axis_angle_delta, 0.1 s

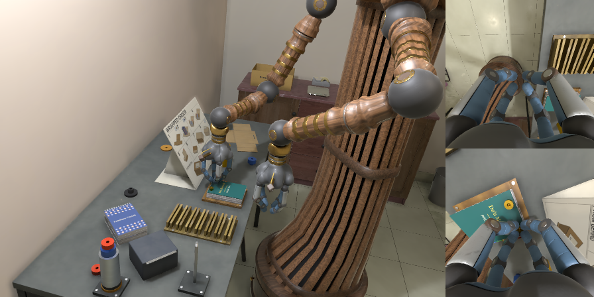R 564 -43 51, 0 0 -100, -13 -99 0, 12, tips 0 -16 179, 16 -1 178, 0 16 178, -16 0 178. L 470 287 133, 0 0 -100, 98 21 0, 22, tips 0 21 179, 20 0 179, 0 -20 179, -20 1 179. Base. Camera 985 1199 878, -30 -84 -46, -95 30 7

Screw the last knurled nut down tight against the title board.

right position: 0.0 0.0 0.0; rotation: 0.42 -0.11 0.90 0.4; gripper: 0.0; thumb: 0.0 0.4 -0.2; index: -0.5 0.0 -0.3; middle: 0.0 -0.4 -0.2; ring: 0.5 0.0 -0.3
left position: 0.0 0.0 0.0; rotation: 1.00 -0.03 0.01 0.1; gripper: 2.1; thumb: 0.0 0.0 0.0; index: 0.0 0.0 0.0; middle: 0.0 0.0 0.0; ring: 0.0 0.1 0.0
base: 0.0 0.0 0.0
